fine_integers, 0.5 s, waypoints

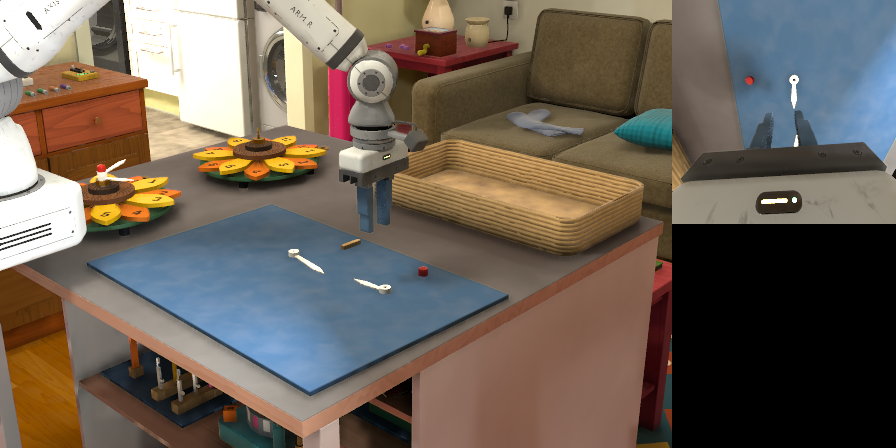R 430 -491 110, 0 0 -100, -100 -3 0, 30. Base. Camera -577 -1378 625, 67 65 -36, 69 -73 -2
43026,-49064,11004,22483,-21912,64,3001,0,0,0

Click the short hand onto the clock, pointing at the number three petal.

41044,-53101,5862,22262,-22101,44,3001,-3,-1,0
